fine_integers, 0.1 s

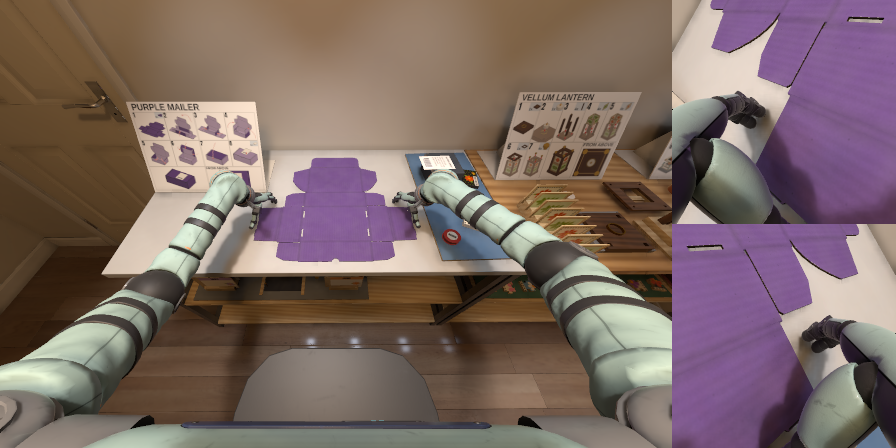R 594 -236 814, -17 -6 -98, 92 34 -18, 81, tips 13 -31 89, 18 110 90, 3 110 91. L 591 246 814, -17 6 -98, -93 33 18, 81, tips 13 31 89, 18 -110 90, 3 -111 91. Base. Head 0 49. Camera 113 0 1410, 60 0 -80, 0 -100 0
59423,-23642,81384,-17292,-24891,2224,8060,1263,-3089,8877,1782,10977,9003,323,11042,9095,59091,24562,81365,17549,-24747,-2237,8060,1268,3124,8912,1771,-11011,8960,332,-11078,9062,0,0,0,11,8488

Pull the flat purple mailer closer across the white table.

59356,-23661,81068,-17312,-24923,2229,8060,1259,-3134,8937,1774,10979,9025,328,11113,9101,58999,24536,81013,17566,-24759,-2212,8060,1261,3113,8828,1771,-11065,8976,335,-11067,9031,-12,-11,-2,6,8486
